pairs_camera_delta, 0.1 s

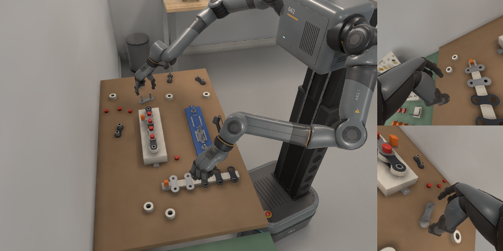R -225 -187 1568, 1 71 70, -90 31 -30, 49, tips 17 2 123, 28 90 125, 6 44 75, -13 40 66. L 55 172 1060, 1 72 69, 82 -40 41, 30, tips 17 -14 124, 26 -78 125, 6 -44 75, -13 -40 67. Base. Camera 1012, -2 -72 -69

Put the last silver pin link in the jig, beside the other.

R: position x=+0 y=+0 z=-1 rotation rx=+0.0 ry=-0.1 rz=+0.2 grip=-1 thumb thumb_x=+0 thumb_y=+0 thumb_z=+0 index index_x=+0 index_y=+0 index_z=+0 middle middle_x=+0 middle_y=+0 middle_z=+0 ring ring_x=+0 ring_y=+0 ring_z=+0 | L: position x=+0 y=+0 z=+0 grip=-1 thumb thumb_x=+0 thumb_y=+0 thumb_z=+0 index index_x=+0 index_y=+0 index_z=+0 middle middle_x=+0 middle_y=+0 middle_z=+0 ring ring_x=+0 ring_y=+0 ring_z=+1
